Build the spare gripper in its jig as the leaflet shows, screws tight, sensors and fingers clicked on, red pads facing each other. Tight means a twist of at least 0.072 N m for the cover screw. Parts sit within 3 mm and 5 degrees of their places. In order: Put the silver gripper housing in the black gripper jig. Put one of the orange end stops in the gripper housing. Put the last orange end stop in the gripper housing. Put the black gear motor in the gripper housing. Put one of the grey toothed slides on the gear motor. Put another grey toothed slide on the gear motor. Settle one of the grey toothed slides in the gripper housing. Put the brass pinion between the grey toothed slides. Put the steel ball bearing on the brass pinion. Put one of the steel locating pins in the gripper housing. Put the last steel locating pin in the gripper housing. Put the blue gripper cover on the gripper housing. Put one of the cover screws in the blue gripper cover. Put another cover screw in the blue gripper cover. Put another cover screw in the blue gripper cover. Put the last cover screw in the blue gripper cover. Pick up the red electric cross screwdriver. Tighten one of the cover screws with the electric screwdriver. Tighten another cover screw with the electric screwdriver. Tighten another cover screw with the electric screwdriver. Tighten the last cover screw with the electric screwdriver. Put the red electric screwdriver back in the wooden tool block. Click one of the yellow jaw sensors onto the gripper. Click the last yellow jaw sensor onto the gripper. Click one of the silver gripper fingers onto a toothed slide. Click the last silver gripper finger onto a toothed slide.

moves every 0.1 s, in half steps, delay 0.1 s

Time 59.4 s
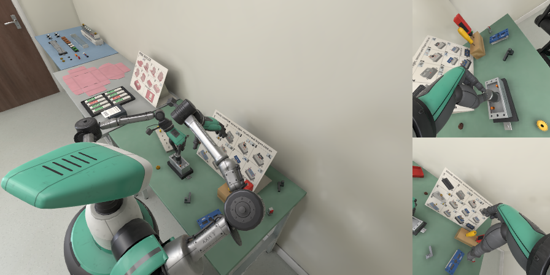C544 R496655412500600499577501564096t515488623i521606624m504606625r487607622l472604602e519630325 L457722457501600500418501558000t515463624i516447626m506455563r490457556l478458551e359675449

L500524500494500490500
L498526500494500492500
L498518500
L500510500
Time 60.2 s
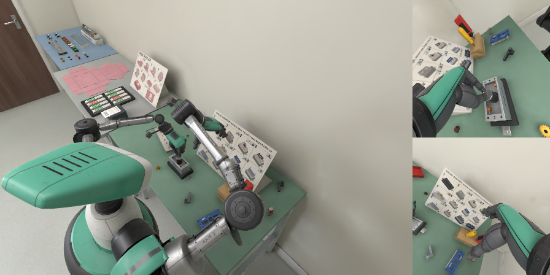C544 R496655412500600499577501564096t515488623i521606624m504606625r487607622l472604602e519630325 L458728457506600496419507558000t515463624i516447626m506455563r490457556l478458551e358675449

L498498498494500498500
L498498500
L500498500498500500500
hold
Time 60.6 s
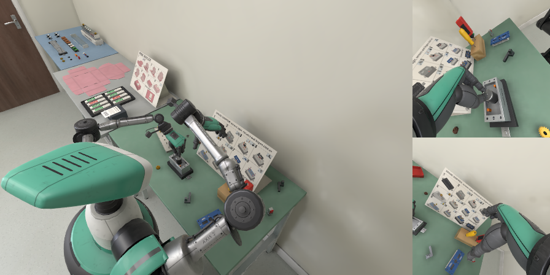C544 R496655412500600499577501564096t515488623i521606624m504606625r487607622l472604602e519630325 L457728457507600493419510557000t515463624i516447626m506455563r490457556l478458551e358675449

hold
hold
L500498500500500498500
L500498500498500498500
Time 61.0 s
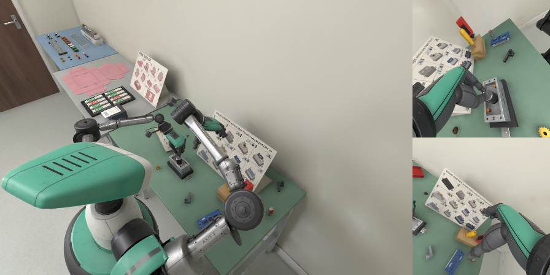C544 R496655412500600499577501564096t515488623i521606624m504606625r487607622l472604602e519630325 L457728457507599492419510557000t515463624i516447626m506455563r490457556l478458551e358675449

L498500500498500498500
L498504500
L500504500
L500502500
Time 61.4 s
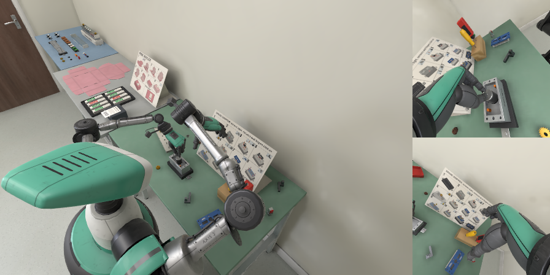C544 R496655412500600499577501564096t515488623i521606624m504606625r487607622l472604602e519630325 L457728457508599492419512557000t515463624i516447626m506455563r490457556l478458551e358676449

L500502498
L500502498
hold
hold
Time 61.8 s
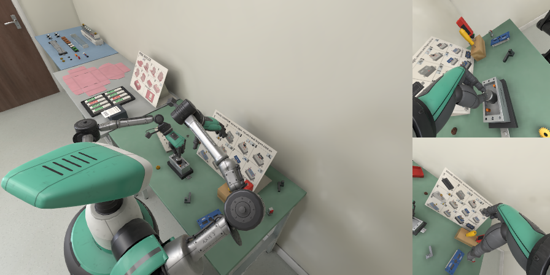C544 R496655412500600499577501564096t515488623i521606624m504606625r487607622l472604602e519630325 L457729457508599492419512557000t515463624i516447626m506455563r490457556l478458551e358676449

hold
L500500500
L500504500
L500508500
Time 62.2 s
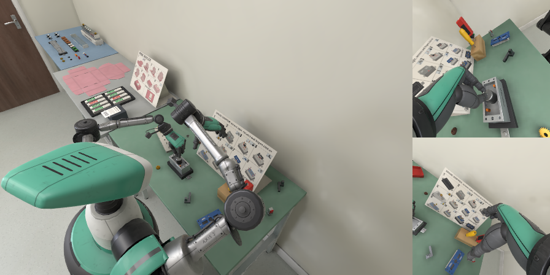C544 R496655412500600499577501564096t515488623i521606624m504606625r487607622l472604602e519630325 L457729457508599492419512557000t515463624i516447626m506455563r490457556l478458551e358676449

L500508500
L500508500
L500510500
L500510498
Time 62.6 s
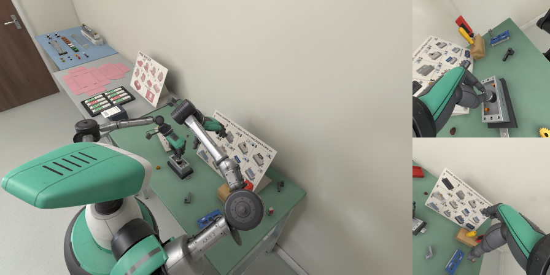C544 R496655412500600499577501564096t515488623i521606624m504606625r487607622l472604602e519630325 L458731457508599492419512557000t515463624i516447626m506455563r490457556l478458551e358676449

L498510498
L498508498
L500508500
L500508500
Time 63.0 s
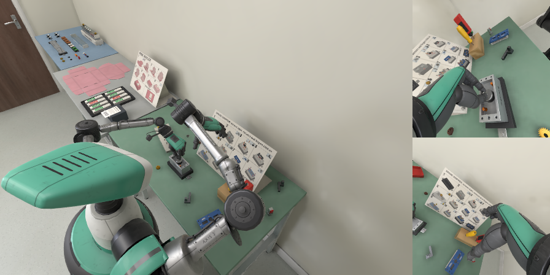C544 R496655412500600499577501564096t515488623i521606624m504606625r487607622l472604602e519630325 L457734457508599491419512557000t515463624i516447626m506455563r490457556l478458551e359677449

L500510500
L500510500
L500508500
L500508500
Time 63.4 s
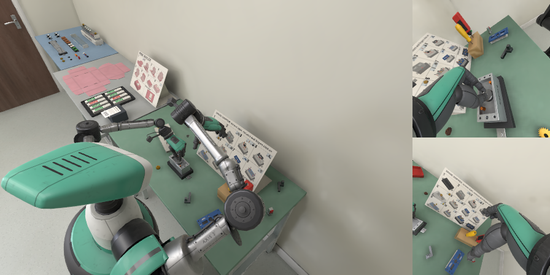C544 R496655412500600499577501564096t515488623i521606624m504606625r487607622l472604602e519630325 L457736457508599491419512557000t515463624i516447626m506455563r490457556l478458551e359678449

L500510498
L500508498
L500504500
L500498500
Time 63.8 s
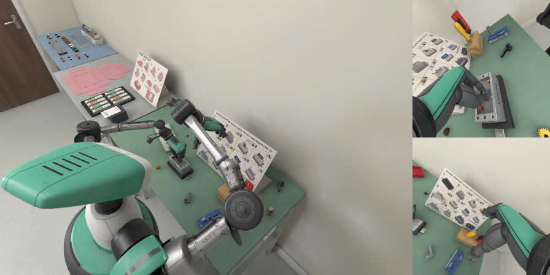C544 R496655412500600499577501564096t515488623i521606624m504606625r487607622l472604602e519630325 L458738457508599491419512557000t515463624i516447626m506455563r490457556l478458551e359678449

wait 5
Lt501495499i501507498
Lt500498500i500502500
Lt500501500i500499500
Lt500501500
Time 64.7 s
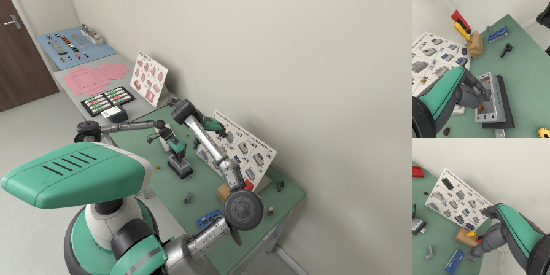C544 R496655412500600499577501564096t515488623i521606624m504606625r487607622l472604602e519630325 L458738457508599491419512557000t515464624i516447626m506455563r490457556l478458551e359678449

Lt500502499i500497500
Lt500502499i499496500
Lt500504499i499491499m500501502r500501502l500501501
Lt501504500i499488498m500501506r500502504l500501503
